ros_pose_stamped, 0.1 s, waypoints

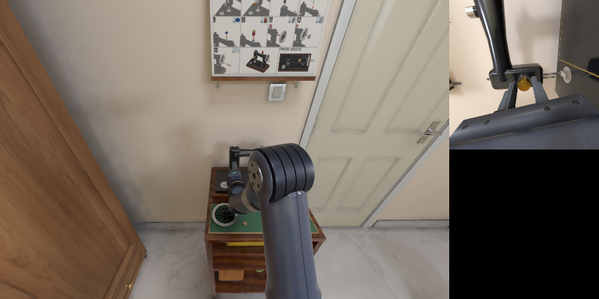R 628 102 165, 100 2 0, 1 -20 -98, 33. Base. Head 0 32. Camera 31 154 644, 85 0 -53, 0 -100 0
pose: {position: {x: 0.6280, y: 0.1016, z: 0.1649}, orientation: {x: -0.551, y: 0.441, z: -0.545, w: 0.452}}
gripper: {position: 0.0327}
base: {forward: 0.0000, left: 0.0000, turn_left: 0.000}
head: {pan: 0.001, tilt: 0.558}

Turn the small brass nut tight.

pose: {position: {x: 0.6279, y: 0.1023, z: 0.1645}, orientation: {x: -0.642, y: 0.294, z: -0.638, w: 0.307}}
base: {forward: 0.0004, left: 0.0008, turn_left: 0.000}
